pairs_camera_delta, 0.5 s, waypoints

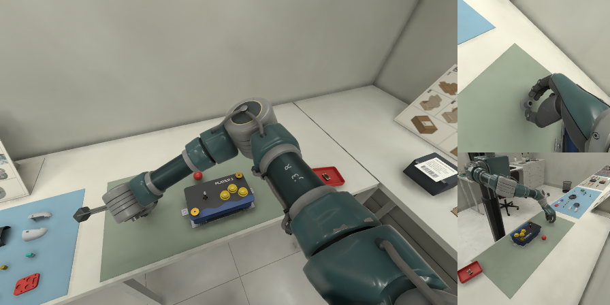R -275 177 637, 1 70 72, -34 -67 66, 28, tips 15 25 124, 23 68 125, 6 69 126, -10 40 66, -21 39 59. Base. Head -20 46. Camera 610, 0 -70 -72

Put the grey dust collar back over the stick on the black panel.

position x=+0 y=+6 z=+6 rotation rx=+0.0 ry=+0.0 rz=+0.1 grip=-15 thumb thumb_x=+0 thumb_y=+7 thumb_z=+1 index index_x=+0 index_y=-8 index_z=+0 middle middle_x=+0 middle_y=-10 middle_z=+0 ring ring_x=+0 ring_y=-1 ring_z=-1 little little_x=+0 little_y=+0 little_z=+0 | base forward=+0 left=+0 turn_left=+0.0
